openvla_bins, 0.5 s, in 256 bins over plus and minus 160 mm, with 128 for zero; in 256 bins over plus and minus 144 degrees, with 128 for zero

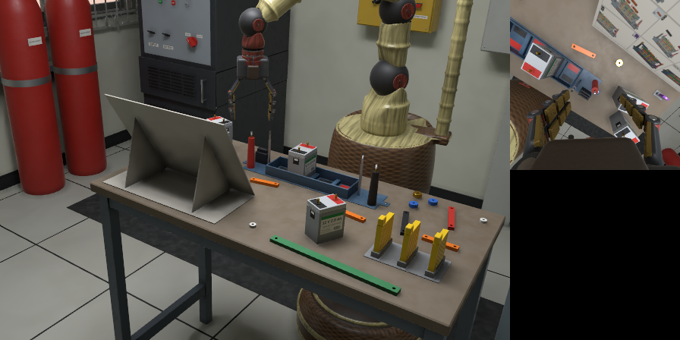R -10 -169 1625, -2 90 43, -100 1 -6, 102. Base. Camera 713, 2 -91 -42

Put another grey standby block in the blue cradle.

47 121 166 127 148 138 198 128 128 128
